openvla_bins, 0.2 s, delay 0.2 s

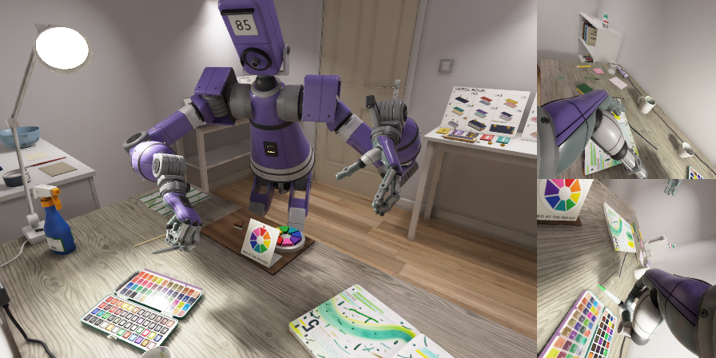R -222 176 743, -29 95 -14, 85 18 -50, 3, tips 17 33 107, 19 58 108, 7 44 66, -10 42 58. L 192 22 654, -73 68 0, -47 -51 72, 96, tips 15 12 123, 21 -106 124, 4 -106 125, -13 -107 122. Base. Camera 1342, -1 -92 -40

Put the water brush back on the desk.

94 128 147 137 150 131 0 128 128 128 128 128 128 128 128 130 128 127 129 128 128 128 128 128 128 255 128 128 128 128 128 128 128 128 128 128 128 128 128 128 128
